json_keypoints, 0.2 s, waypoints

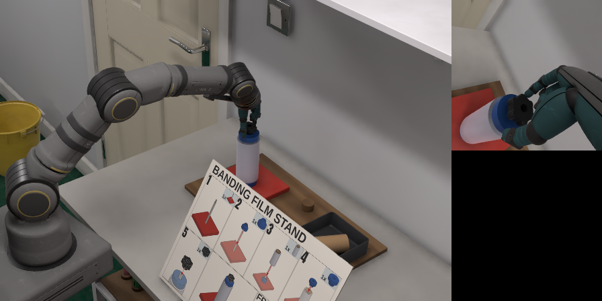R 621 -96 1048, 0 0 -100, 95 31 0, 35, tips 12 7 104, 12 72 105, 5 36 62. Camera -574 -1113 2050, 61 56 -57, 68 -73 2
{"arm": {"points": [620.9, -96.1, 1167.7, 595.0, -104.9, 1047.7, 647.2, -88.1, 1047.7], "thumb": [12.4, 6.8, 104.1], "index": [12.4, 72.2, 105.4], "middle": [5.2, 36.2, 62.0]}}

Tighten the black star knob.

{"arm": {"points": [620.9, -96.0, 1167.3, 598.2, -105.0, 1047.3, 644.1, -87.5, 1047.4], "thumb": [12.6, 10.4, 104.1], "index": [12.4, 67.2, 105.4], "middle": [5.2, 36.7, 61.5]}}
